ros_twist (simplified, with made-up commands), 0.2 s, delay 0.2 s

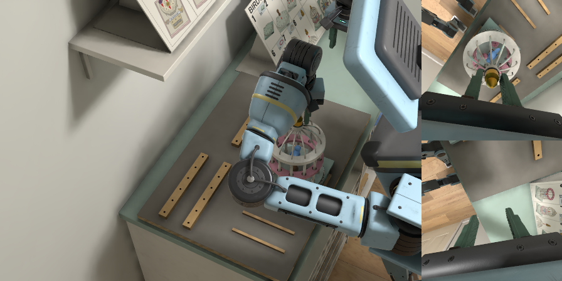R 400 -242 1063, 0 0 -100, 99 -12 0, 52. L 407 45 1055, 0 0 -100, 88 47 0, 33. Base. Camera 41 997 2196, 35 -53 -77, -87 -49 -6

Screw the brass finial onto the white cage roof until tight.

right_twist: {linear: {x: 0.000, y: 0.000, z: 0.000}, angular: {x: 0.00, y: 0.00, z: 0.00}}
right_gripper: {position: 0.052}
left_twist: {linear: {x: 0.005, y: 0.002, z: 0.000}, angular: {x: 0.00, y: 0.00, z: 2.19}}
left_gripper: {position: 0.035}
cmd_vel: {linear: {x: 0.000, y: 0.000}, angular: {z: 0.00}}
